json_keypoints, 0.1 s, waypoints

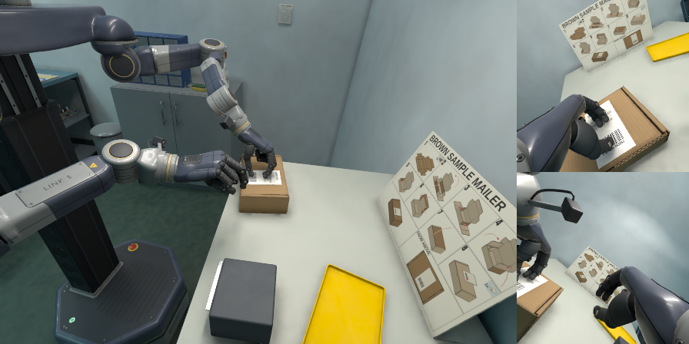R 539 -47 963, 62 24 -74, 70 26 67, 16, tips 15 32 124, 24 62 126, 6 62 125, -10 40 66, -21 39 59. L 551 139 880, 6 -19 -98, -98 -19 -2, 26, tips 15 -26 124, 23 -68 125, 6 -66 125, -10 -40 66, -22 -39 60. Base. Camera 684 -488 1319, -17 81 -56, 97 25 6
{"right": {"points": [464.4, -76.4, 1051.8, 526.8, -51.7, 950.8, 551.5, -42.4, 974.6], "thumb": [14.9, 31.7, 124.4], "index": [23.6, 62.4, 125.7], "middle": [6.3, 62.0, 125.1], "ring": [-9.6, 40.0, 65.5], "little": [-21.0, 39.4, 59.4]}, "left": {"points": [543.5, 162.1, 997.3, 528.5, 134.7, 879.2, 573.4, 143.6, 880.3], "thumb": [14.9, -25.9, 124.5], "index": [23.5, -67.7, 125.4], "middle": [6.2, -65.6, 124.6], "ring": [-10.1, -40.1, 66.0], "little": [-21.6, -39.1, 59.6]}, "base": [0.0, 0.0, 0.000]}

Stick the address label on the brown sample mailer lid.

{"right": {"points": [464.6, -75.8, 1051.8, 527.5, -51.4, 951.0, 552.0, -42.3, 974.7], "thumb": [15.0, 31.4, 124.5], "index": [24.5, 62.9, 125.7], "middle": [6.3, 61.4, 125.4], "ring": [-9.7, 40.1, 65.7], "little": [-21.4, 39.7, 59.1]}, "left": {"points": [538.8, 172.7, 1012.3, 506.4, 140.9, 894.6, 583.1, 156.2, 895.3], "thumb": [14.9, -12.9, 124.5], "index": [23.5, -80.7, 125.4], "middle": [5.1, -92.6, 126.3], "ring": [-10.1, -40.2, 66.1], "little": [-21.4, -39.1, 59.7]}, "base": [0.3, 0.2, 0.000]}
